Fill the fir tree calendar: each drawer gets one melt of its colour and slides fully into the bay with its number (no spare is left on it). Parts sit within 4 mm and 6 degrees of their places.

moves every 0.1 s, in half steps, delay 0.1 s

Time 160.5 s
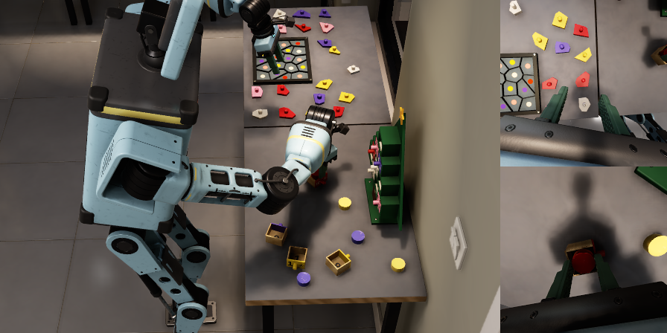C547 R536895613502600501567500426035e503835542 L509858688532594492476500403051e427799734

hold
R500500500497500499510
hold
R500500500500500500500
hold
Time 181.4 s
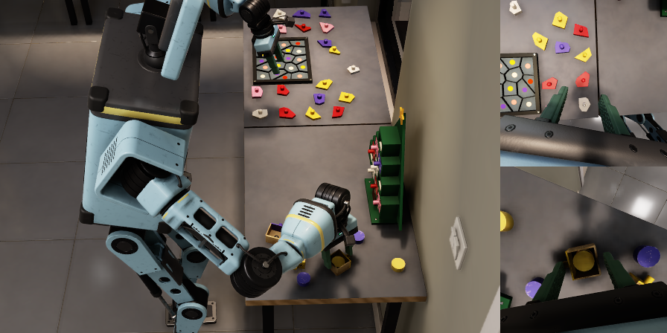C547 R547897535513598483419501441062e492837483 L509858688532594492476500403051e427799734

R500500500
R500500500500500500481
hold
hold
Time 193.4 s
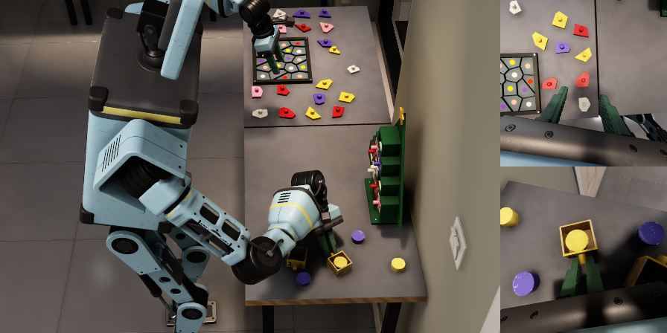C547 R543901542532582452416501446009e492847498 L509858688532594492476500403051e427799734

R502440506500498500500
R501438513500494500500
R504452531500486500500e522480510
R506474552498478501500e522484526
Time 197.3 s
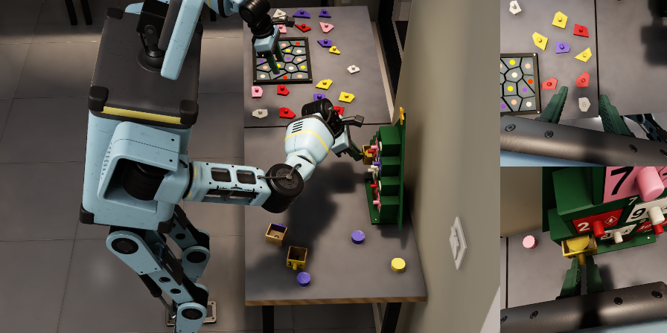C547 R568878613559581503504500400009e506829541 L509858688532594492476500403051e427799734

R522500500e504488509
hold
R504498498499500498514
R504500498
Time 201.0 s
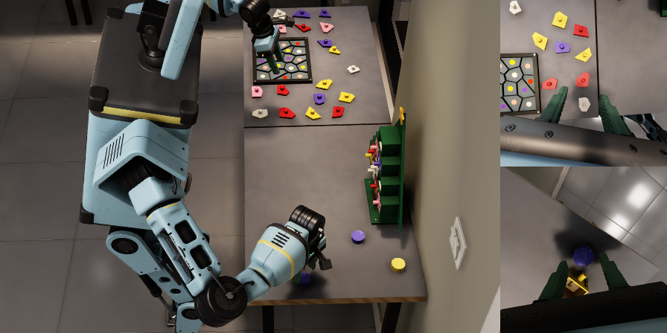C547 R523897523501600500431501427051e472836464 L509858688532594492476500403051e427799734

R500520500
hold
hold
R499500498500500500483
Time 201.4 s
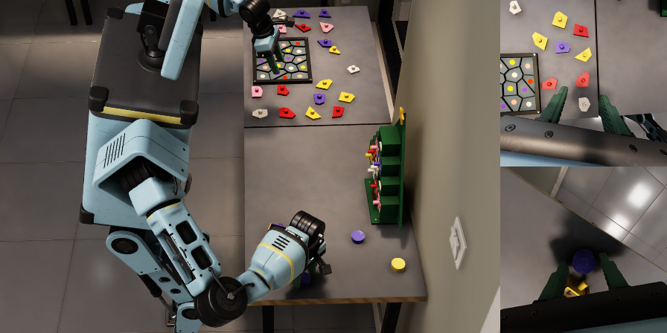C547 R523901523501600501432501427051e472837464 L509858688532594492476500403051e427799734

hold
hold
hold
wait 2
R500476500
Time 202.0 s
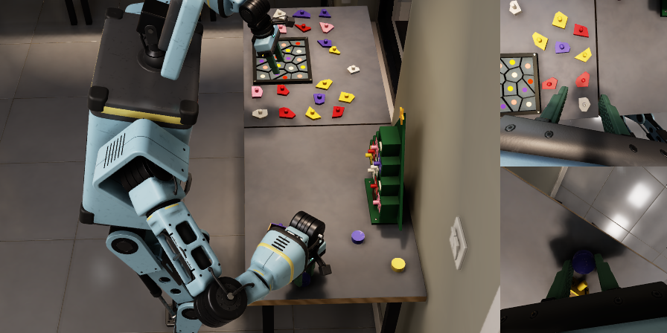C547 R523901523501600501432501427035e472837464 L509858688532594492476500403051e427799734

R499452503
R494442511
R487448525
R475468549e520502516
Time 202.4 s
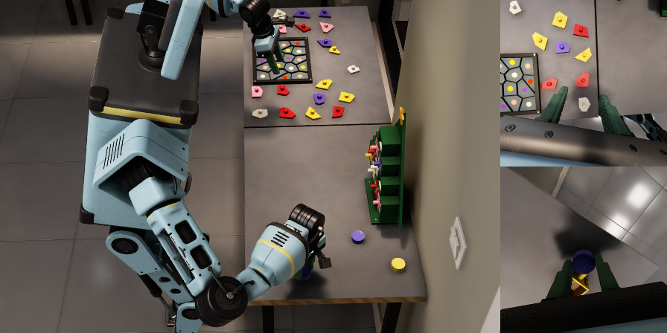C547 R522891524501600501432501427035e473834463 L509858688532594492476500403051e427799734

R465490573e526518532
R458500587e529530544
R454502593
R455504590
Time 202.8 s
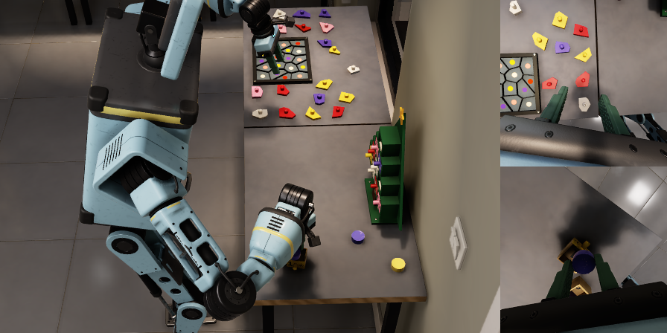C547 R514888540501600501432501427035e479840472 L509858688532594492476500403051e427799734

R457504585
R467502568
R478500546
R488500522
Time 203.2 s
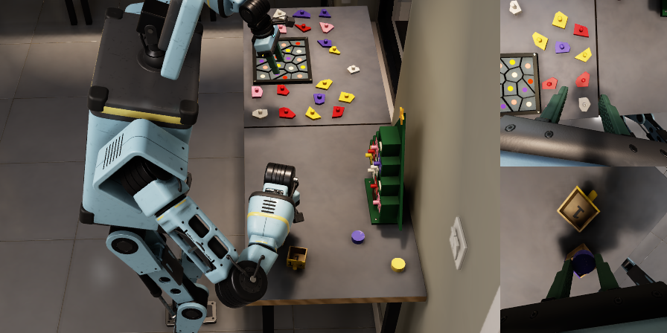C547 R506889557501600501431501427035e484846484 L509858688532594492476500403051e427799734

R496500506
hold
hold
R504514500
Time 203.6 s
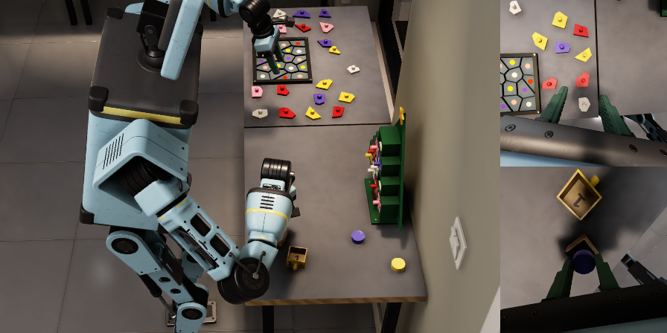C547 R505889559501600501432501427035e484847484 L509858688532594492476500403051e427799734

R507528501502498499500
R505530502
R502526499500500500500
R500516500
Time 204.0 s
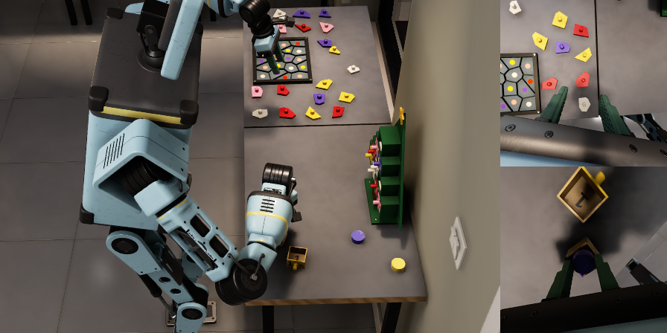C547 R506895559501600501432502427035e482848484 L509858688532594492476500403051e427799734

hold
hold
R500500500500500500510
hold
hold
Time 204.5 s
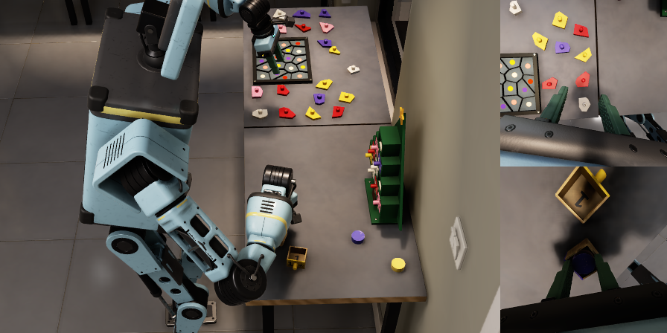C547 R506896559501600501432502427044e482849484 L509858688532594492476500403051e427799734

hold
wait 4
R501498502
hold
hold
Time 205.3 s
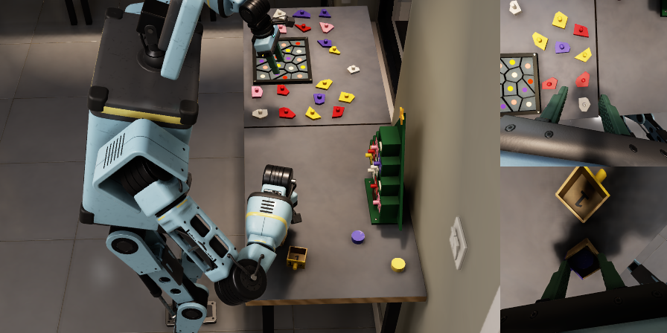C547 R506895559501600501432502427045e482849485 L509858688532594492476500403051e427799734

hold
R501484493499498498500 L500506478499508498479
R501468482497494499505e508478484 L502514454498518496500
R504462464497486497500 L504522431498528496500
R506466446495478493500 L503526419498534496500
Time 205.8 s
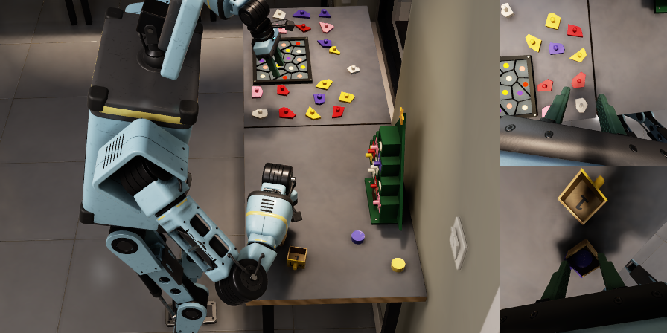C547 R506891557502600500435502424050e483845481 L509860682533594488467500406030e432798734

R507466432494472492500 L502528410498536494500
R508464425494468492500 L501528409498538494500
R509460423494466492500 L501528409496538495500
R510460424494468492500 L503528408496536495500
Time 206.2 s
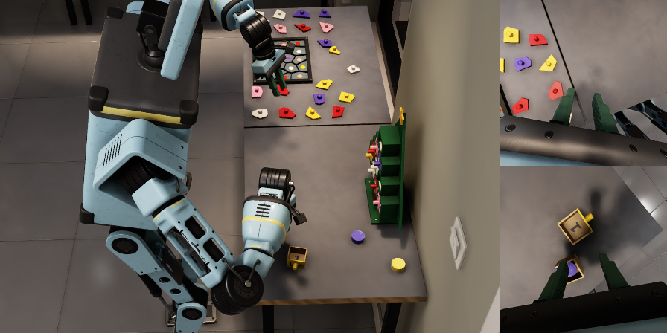C547 R507883541509600497453502412050e478835468 L510866662531592478442500418030e447799732

R510462424494468492500 L502528410496536495500e581506477
R510462424496468491500 L502528410496536495500e582506473
R508460425496468491500 L502526410496536495500e581510466
R509460427497468488500 L500528411494538496500e579514461
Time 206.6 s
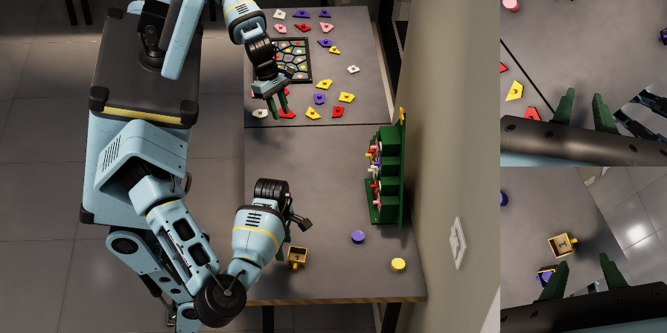C547 R509874525517598497476501403050e467822454 L510872642527590467422500437030e465801726

R509462427497466488500 L500530411495538498500
R510460424500466489500 L500528411495536498500
R510460424500468489500 L500526411494536496500
R509462427500468489500 L498528412493536499500
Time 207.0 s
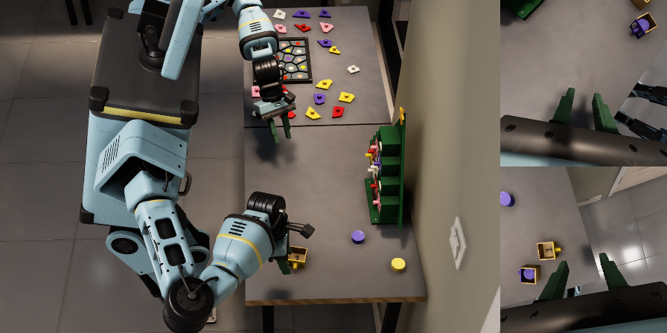C547 R511866509526596501501501400050e450807444 L510879622518588457408500462030e482805715

R508462430500468489500 L500528411493536499500e567516433
R507464434502470488500 L500528411495536498500e565512427
R506472448501476491500 L498528412495536498500e559514423
R504480464500484496500 L498528412494536500500
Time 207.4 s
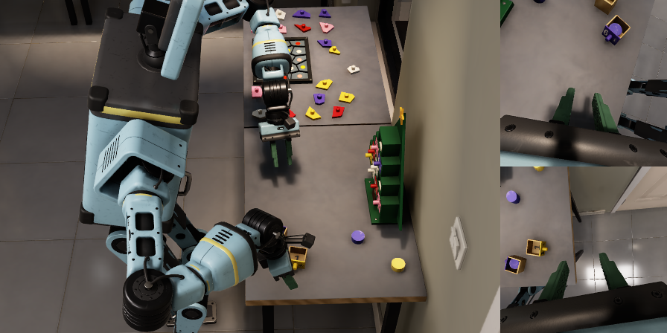C547 R513858494533594508523500403050e434794441 L510885603505586450401500489030e496809699

R502490484501492497500 L499528414494536500500
L500528416494536500500
R500500500 L498528416494536500500
L499526418494536500500
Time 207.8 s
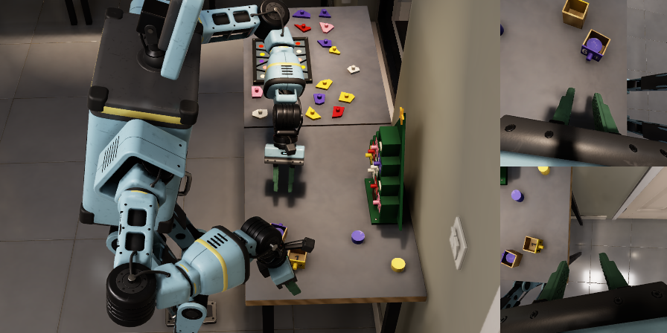C547 R513856491535593510529500404050e432792441 L509892584490584446401499516030e505814681

L499520435496528500500
L499512457497518499500
R500500500 L500506480497510499500
L500502496
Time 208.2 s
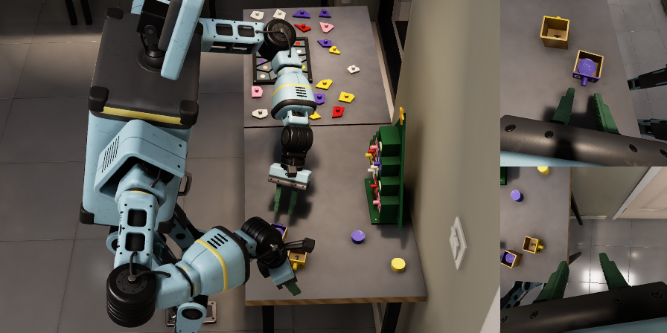C547 R513856491535593510528500404050e432792441 L509895571480582446406499534030e507820670

L498500501500500500500
hold
L499504498
L496518491
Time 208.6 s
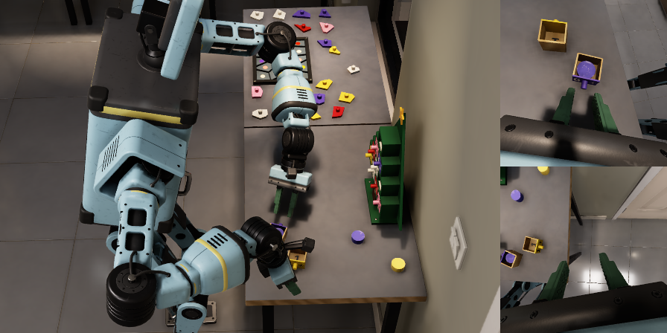C547 R513856491535593510528500404050e432792441 L509895571479582446406499535030e507820670

L492532482502498499500e504512472
L493536479
L494528481
L495518489
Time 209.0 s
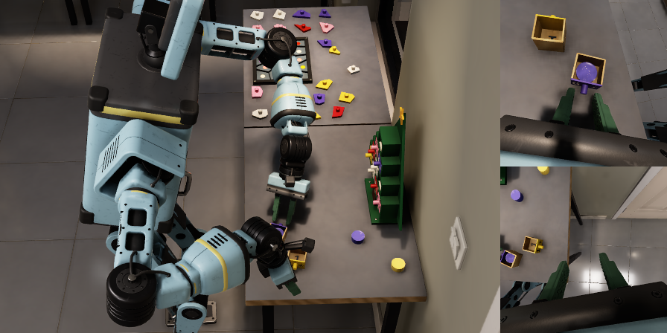C547 R513856491534593510528500404050e432792441 L507902567480582447406499534030e507823665

hold
hold
L501500502500500500478
hold
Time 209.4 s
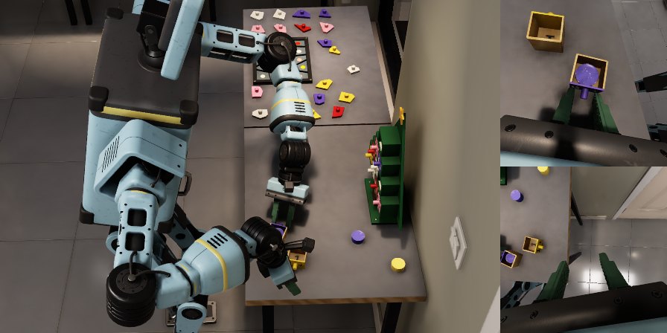C547 R513856491535593510528500404050e432792441 L507903566480582447406500534030e507824664

L500500500
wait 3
L500500500500500500497
hold
L502500499
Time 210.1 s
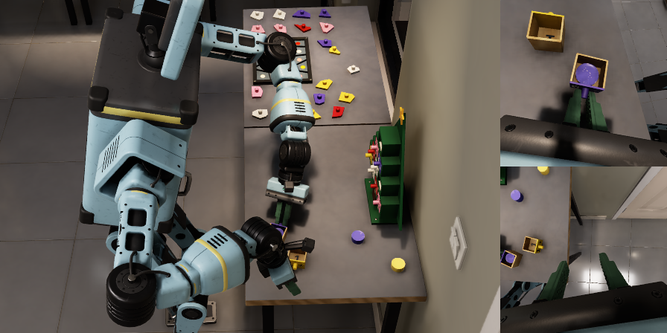C547 R513856491535593510528500404050e432792441 L507903566480582447406499534009e507824664

hold
hold
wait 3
L500478500
L500452500
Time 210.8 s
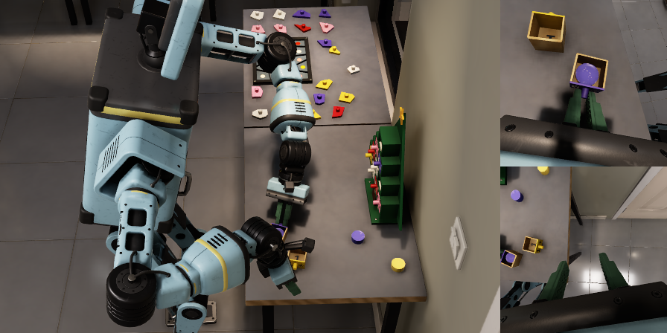C547 R513856491534593510528500404050e432792441 L507903566480582447406499534009e507823665

L502434499500498500500e511456511
L506430500500494500500e512450512
L517440499500486500500e508458514
L527454502498476501500e504466514
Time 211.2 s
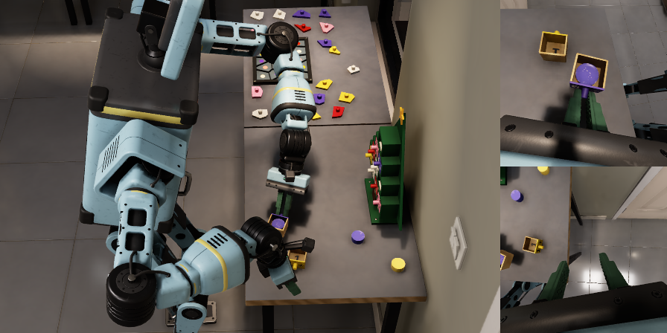C547 R513856491534593510528500404050e432792441 L508889566482582446405500531009e509814667

L536460503498468501500
L543460504500466500500
L545458503501464502500
L543458504500462500500
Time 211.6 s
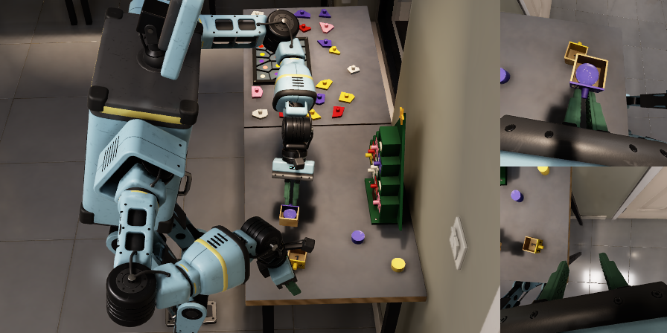C547 R513856491535593510528500404050e432792441 L517880567496582443400500507009e510806670

L541462505500462500500
L541464505500464500500
L536470504500466500500
L532478504500466500500e502488499
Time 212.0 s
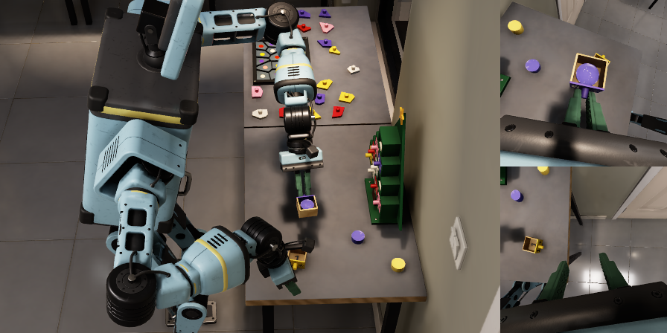C547 R513856491535593510528500404050e432792441 L526872568511582444402500480009e510802671

L529484503498466501500e501494497
L526490504500468500500
L521494504500470500500
L521498504500470500500
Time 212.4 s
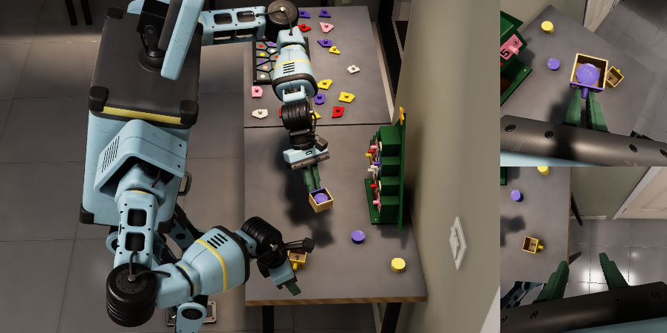C547 R513856491535593510528500404050e432792441 L532869569525582449410500456009e510802671

L520498502500468500500
L519500503500468500500
L519500505500470500500
L519500505500470500500
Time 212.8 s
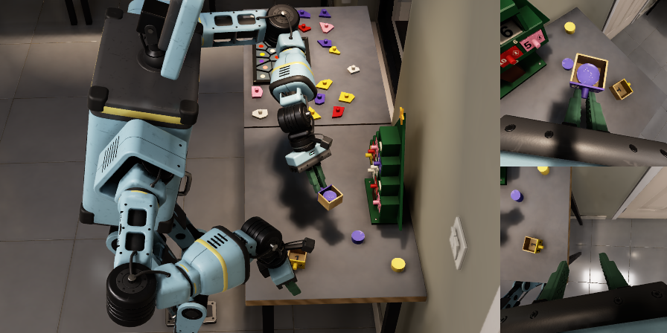C547 R513856491534593510528500404050e432792441 L536868569536582456423500436009e510805668

L518500506500470500500e504504483
L518500506500468500500e503502481
L520500507500468500500e503504481
L519500505500470500500
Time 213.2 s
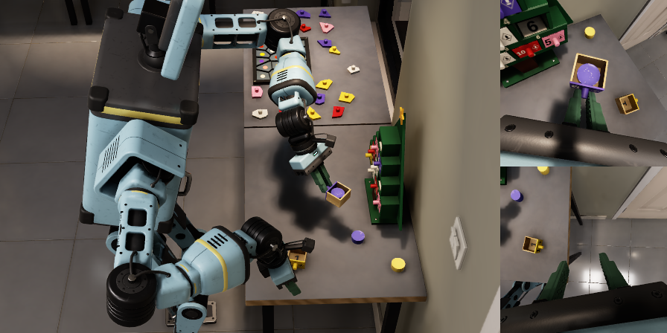C547 R513856491535593510528500404050e432792441 L540868571545583466440499420009e511806664

L518500506500470500500
L518498506499470498500
L518500506500468500500
L518502506500468500500
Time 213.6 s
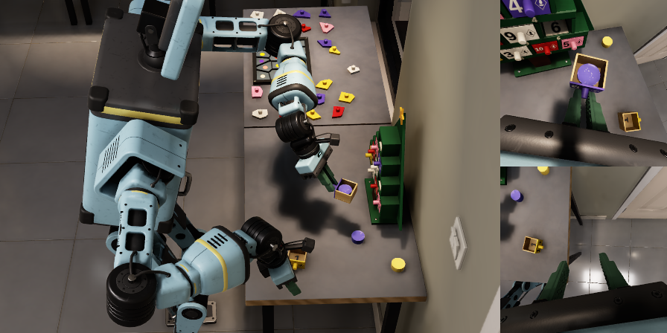C547 R513856491535593510528500404050e432792441 L544868572552582477460499408009e511808659

L518500506500468500500
L516500506500470500500e501498471
L516498506500470500500
L518498506502470499500
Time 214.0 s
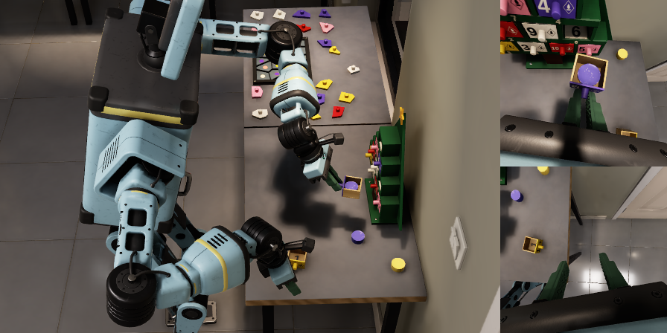C547 R513856491535593510528500404050e432792441 L548868573556583490483500401009e511808654

L522502506500474500500
L528500504500482500500
L534500503500490500500
L535500501500496500500
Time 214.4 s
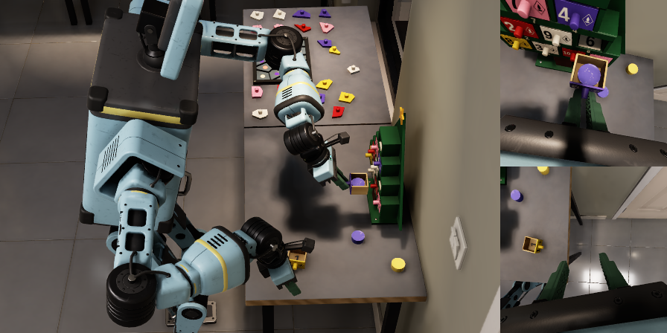C547 R513856491534593510528500404050e432792441 L553868574556583500500500400009e511809649

L522500500
hold
hold
hold
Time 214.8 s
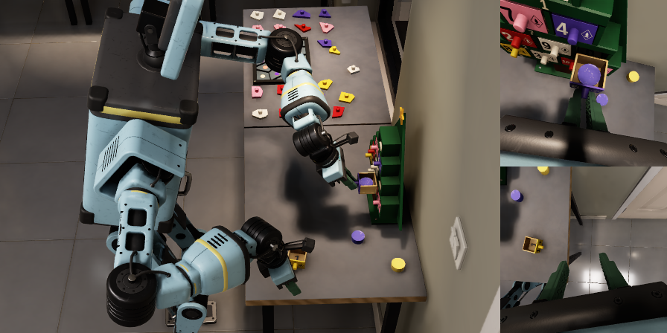C547 R513856491535593510528500404050e432792441 L557868574556583501501500400009e511810649

L508500503
L515502505501498497500
L519502503
L520502500500500500500
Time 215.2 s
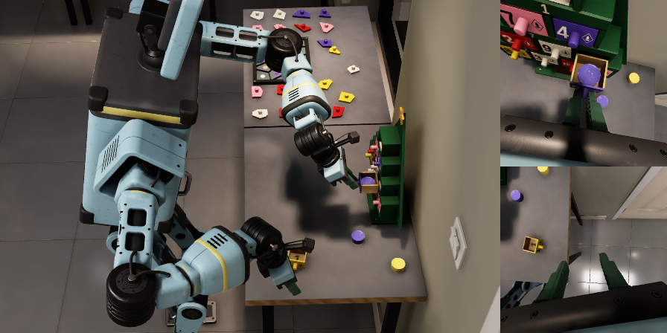C547 R513856491535593510528500404050e432792441 L559869575557582502502501400009e511810648

L528500499
L535500501e502494490
L539500501e502492488
L540498503
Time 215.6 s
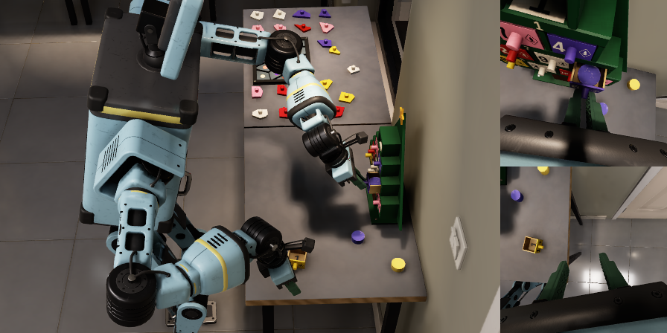C547 R513856491534593510528500404050e432792441 L566869575557582502502500400009e511809646

L533498501
L520500502
L509500501
L503500501500500500514
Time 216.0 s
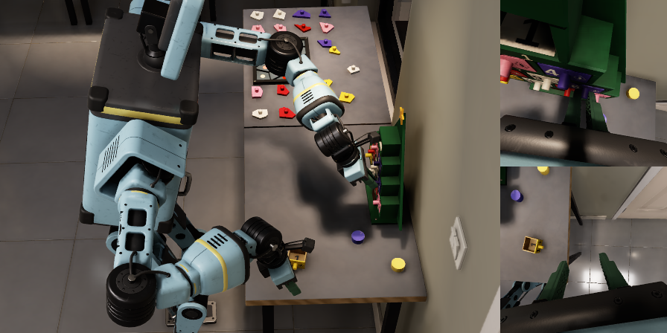C547 R513856491535593510528500404050e432792441 L572869575556583501502500400009e511809645

hold
hold
hold
hold
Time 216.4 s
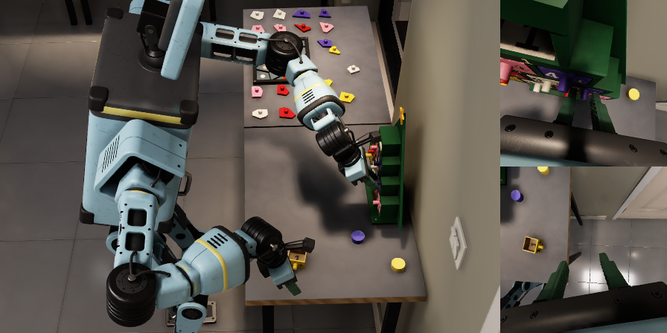C547 R513856491535593510528500404050e432792441 L572869575556583501502500400023e511809645

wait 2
R520510511500496500500 L478492498
R543522525500494500500 L458482502500500500527
R564534539502494499500 L451482523499502503500
R577540546501492497500 L453486548500504504500e502484566
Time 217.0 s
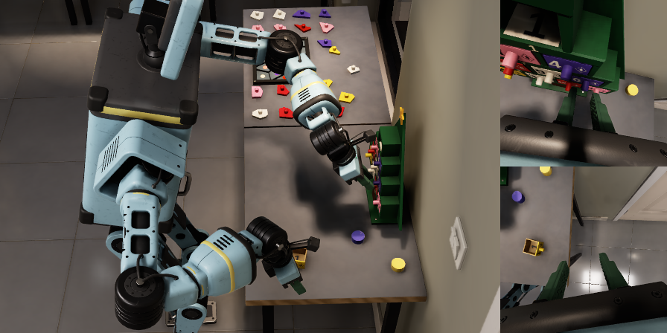C547 R520859494534593511531500405050e442800442 L566866576556583501501500400032e512808650

R584542552501492497500 L452490572500504504500e497484586
R584540552499492498500e590560534 L454492588500504506500e489488600
R583542550499492498500 L455496595501506508500e482490603
R583542550501492497500 L455496595500506506500e474488604
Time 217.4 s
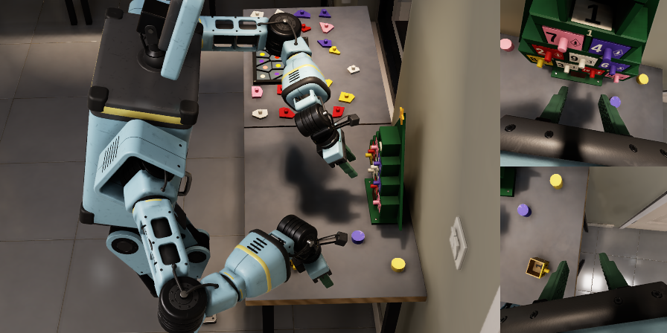C547 R538868505535593514537500407050e462814449 L556864592553585499498500400050e510805670

R583542550501492497500 L453496595500506506500e467488603
R583540550501492497500 L453494595501506508500e460488601
R583542550501490497500 L456496596501506508500e454488597
R585542549501490497500 L456494596500506506500e446488594
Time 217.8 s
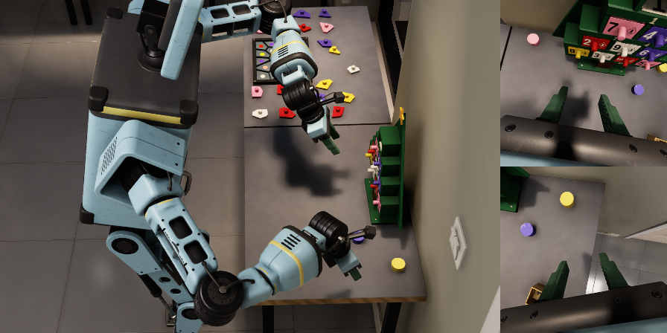C547 R556877516535592517543500410050e478824461 L546863613549587497493500400050e501803692

R583542550501492497500 L455494595500506506500e436488591
R583540550503492497500 L455494595501506508500e430488587
R583540548503492497500 L454494593501506508500e422488584
R577544546501492497500 L452498593501506508500e416490578
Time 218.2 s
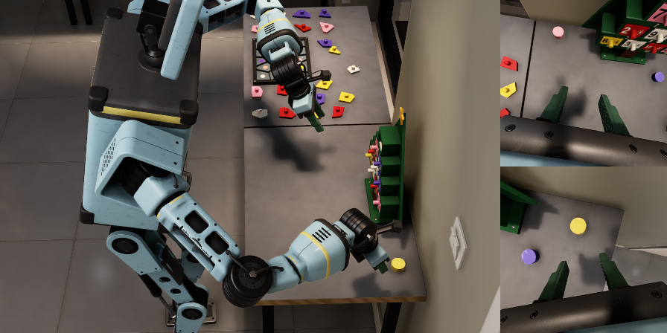C547 R575886527535592520549501413050e492830478 L536862633544589495488500401050e486800712

R565528536500494496500 L455492595500506506500e406488571
R542520524 L455494595500506506500e399492566
R522510510 L454494593500506506500e394492557
R505504502500500500500 L453496591502506506500
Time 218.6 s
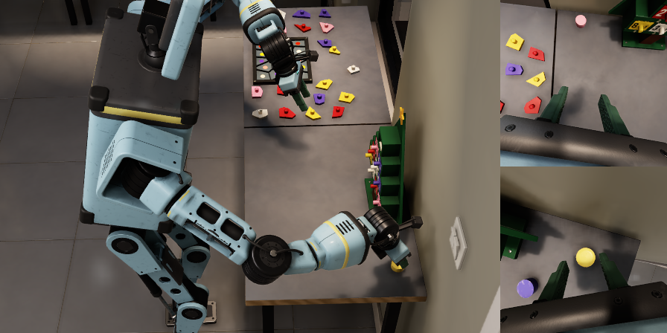C547 R587892534535591522553500415050e498831490 L526860654540591493483499401050e464798727

L456494592502506506500
L454496593501506508500
L457494594501506508500
L459494589502506506500
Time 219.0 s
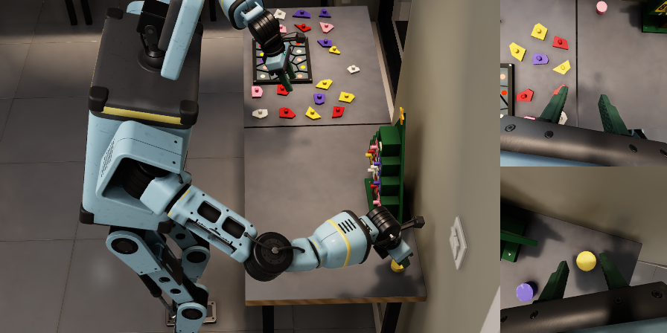C547 R587892534535591522553500415050e498831490 L516859675535593492479499402050e439798734

L466496568502504504500
L478498546502502504500
L490498524
hold
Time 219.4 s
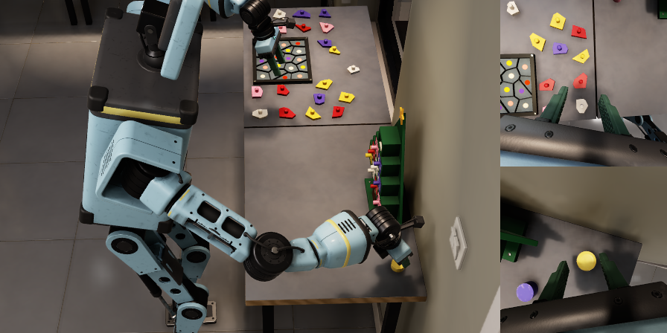C547 R587892534535591522553500415050e498831490 L509858688532594491476499403050e427798734

hold
hold
R504514498499500498500
R506530500498498496500
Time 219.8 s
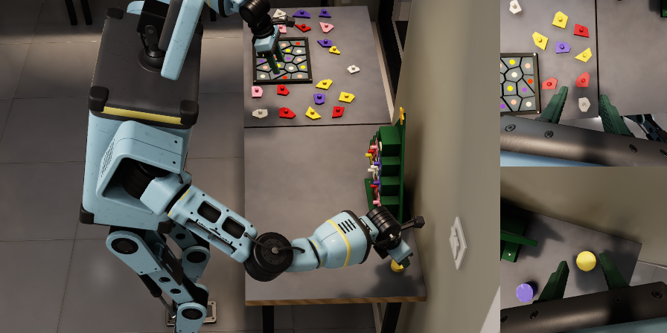C547 R588893534536591521553499415050e498832490 L509858688532594492476500403050e427798734

R504536500
R502530499
R500516500
hold
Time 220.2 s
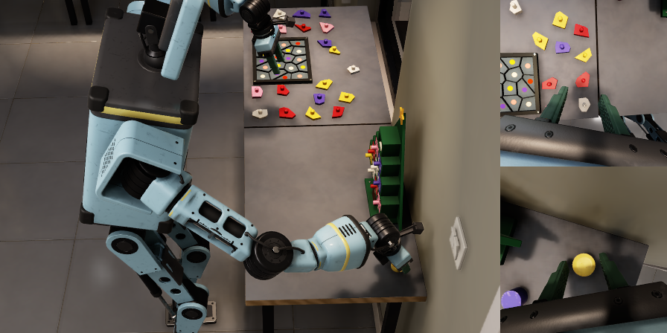C547 R588899534536591521553499415050e498834493 L509858688532594492476500403050e427798734

hold
R500500500500500500483
hold
hold
hold
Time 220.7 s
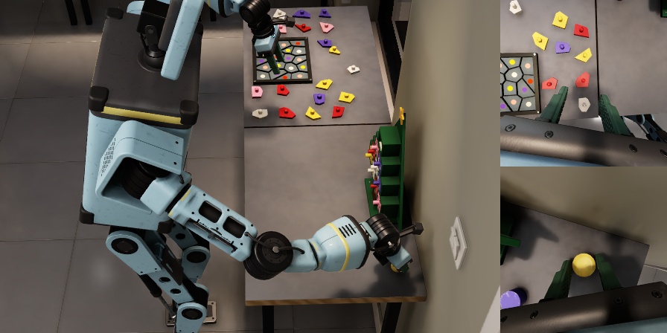C547 R588899534536591521553499415036e498834493 L509858688532594492476500403050e427798734

hold
hold
R500474500
R497450499
R486440502500496500500
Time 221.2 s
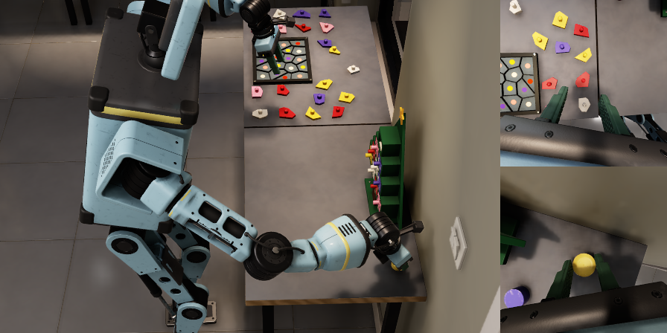C547 R588894534537591521553498415036e498832491 L509858688532594492476499403050e427798734

R465452504501488502500
R436470507501478502500
R409490510500470500500e456496431
R394500511500466500500
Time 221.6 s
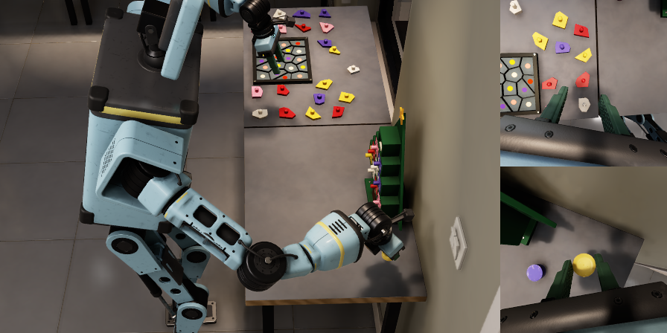C547 R575887536533591526565498424036e492830479 L509858688532594492476499403050e427798734

R390500511503464501500
R388502512501462502500
R390502511501462502500
R390502511501464502500
